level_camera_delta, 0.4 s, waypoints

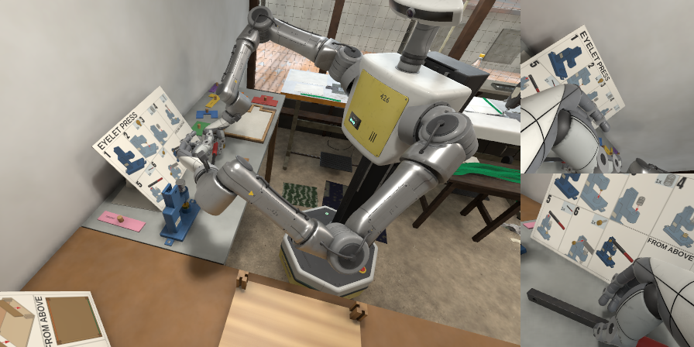R -156 661 814, 2 94 -34, -100 0 -5, 25, tips 15 30 135, 25 71 135, 7 71 135, -11 43 71. L -145 412 587, 16 -17 97, 92 -33 -21, 22, tips 14 -24 134, 16 -78 135, 7 -47 80, -11 -43 72. Base. Camera 712, 5 69 72, 100 -7 0

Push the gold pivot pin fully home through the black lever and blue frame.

R499531500500500500500t500500499i500500500m500500500r500500500 L500500500499500500501t500500500i500500501m500500500r500500500 B500500500
